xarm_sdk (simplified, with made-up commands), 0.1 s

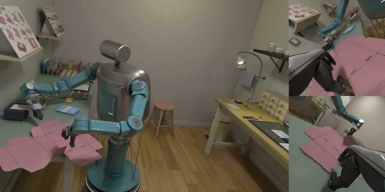R 568 -160 833, -1 17 -99, -2 98 17, 26, tips 16 18 106, 16 75 107, 6 44 74. L 564 220 877, 1 -19 -98, -2 98 -19, 26, tips 16 -18 107, 16 -75 108, 6 -44 75. Base. Camera 1068 1160 1570, -70 -63 -34, -70 69 16
right.set_servo_cartesian([568.2, -160.2, 833.1, 170.1, -0.4, -178.9])
right.set_gripper_position(230)
right.move_thumb(15.9, 18.3, 106.4)
right.move_index(16.3, 75.0, 107.3)
right.move_middle(6.0, 43.8, 73.9)
left.set_servo_cartesian([564.1, 219.8, 877.1, -168.8, 0.3, -178.9])
left.set_gripper_position(232)
left.move_thumb(16.0, -18.4, 106.6)
left.move_index(16.4, -75.4, 107.8)
left.move_middle(6.3, -43.7, 74.6)
base.move(0.0, 0.0, 0.0)

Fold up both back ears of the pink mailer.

right.set_servo_cartesian([594.3, -114.0, 827.4, 168.8, 0.0, -177.9])
right.set_gripper_position(228)
right.move_thumb(15.9, 18.2, 106.3)
right.move_index(16.1, 75.0, 107.6)
left.set_servo_cartesian([586.7, 227.6, 873.7, -165.8, 0.1, -178.0])
left.set_gripper_position(233)
left.move_thumb(16.0, -19.0, 106.7)
left.move_index(15.9, -75.8, 107.1)
left.move_middle(6.3, -43.6, 74.0)
base.move(0.0, 0.2, 0.0)
